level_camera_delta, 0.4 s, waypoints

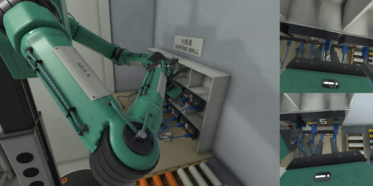R 182 329 612, 55 79 27, 44 0 -90, 26. L 190 332 739, 54 83 15, 28 -1 -96, 26. Base. Camera 605, 0 42 91, 100 -1 0

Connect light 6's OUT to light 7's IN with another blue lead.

R431503596500499499500 L433481571490490528512 B500500500
